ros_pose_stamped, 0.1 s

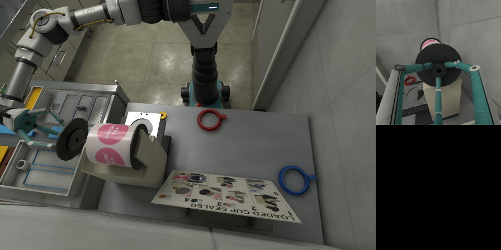R 589 -421 348, 28 95 -15, 75 -32 -58, 32, tips 0 -22 198, 21 12 199, -19 11 198. Base. Camera 801 -5 887, -41 -9 -91, -2 100 -9
pose: {position: {x: 0.5895, y: -0.4214, z: 0.3476}, orientation: {x: -0.718, y: -0.242, z: -0.378, w: 0.532}}
gripper: {position: 0.0324}
thumb: {thumb_x: 0.0000, thumb_y: -0.0218, thumb_z: 0.1979}
index: {index_x: 0.0206, index_y: 0.0124, index_z: 0.1986}
middle: {middle_x: -0.0190, middle_y: 0.0111, middle_z: 0.1984}
base: {forward: 0.0000, left: 0.0000, turn_left: 0.000}

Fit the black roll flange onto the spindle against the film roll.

pose: {position: {x: 0.5944, y: -0.4144, z: 0.3457}, orientation: {x: -0.676, y: -0.254, z: -0.343, w: 0.601}}
gripper: {position: 0.0176}
thumb: {thumb_x: 0.0000, thumb_y: 0.0008, thumb_z: 0.1903}
index: {index_x: -0.0124, index_y: -0.0086, index_z: 0.1826}
middle: {middle_x: 0.0120, middle_y: -0.0059, middle_z: 0.1844}
base: {forward: 0.0001, left: 0.0000, turn_left: 0.000}
